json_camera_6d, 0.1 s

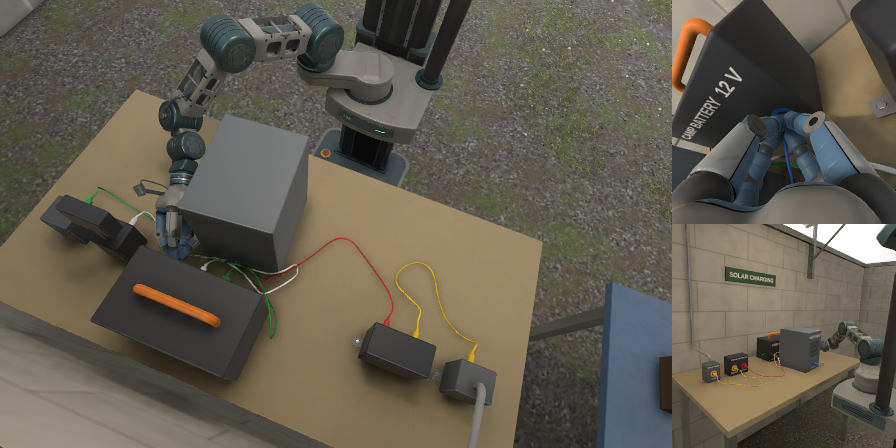R -379 68 884, -2 99 -16, -3 16 99, 1, tips 0 -6 159, 11 0 161, 0 14 156, -14 0 156. Base. Camera 922, 9 -42 -90
{"arm": {"position": [-0.379, 0.068, 0.884], "rotation": [-0.999, -0.029, -0.028, -0.032, 0.161, 0.986], "gripper": 0.001, "thumb": [0.000, -0.006, 0.159], "index": [0.011, 0.000, 0.161], "middle": [0.000, 0.014, 0.156], "ring": [-0.014, 0.000, 0.156]}, "base": [0.000, 0.000, 0.000]}

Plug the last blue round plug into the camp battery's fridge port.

{"arm": {"position": [-0.380, 0.071, 0.883], "rotation": [-0.999, -0.033, -0.028, -0.034, 0.165, 0.986], "gripper": 0.000, "thumb": [0.000, -0.011, 0.156], "index": [0.009, 0.000, 0.155], "middle": [0.000, 0.014, 0.155], "ring": [-0.013, 0.000, 0.155]}, "base": [0.000, 0.000, 0.000]}
